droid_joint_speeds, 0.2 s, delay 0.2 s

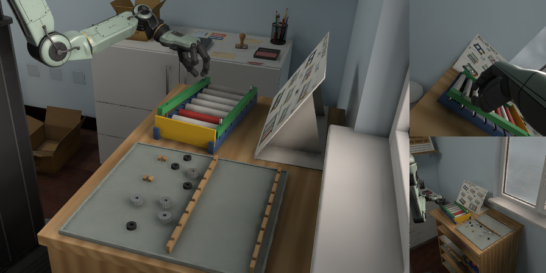R joints -78 11 91 -57 -78 67, 380 494 105, 41 4 -91, 90 16 42, 14, tips 20 44 147, 31 78 151, 8 77 152, -14 52 68. Torso joints 758. Base. Camera 1153 -718 668, -45 74 -49, 84 54 4

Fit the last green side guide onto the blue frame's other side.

[0.46, -0.21, 0.65, 0.67, -0.35, -0.70, 0.90, -0.001, -0.006, 0.002, 0.001, -0.017, -0.001, 0.000, 0.000, 0.000, 0.000, 0.000, 0.000, 0.000, 0.000, 0.000, 0.00]
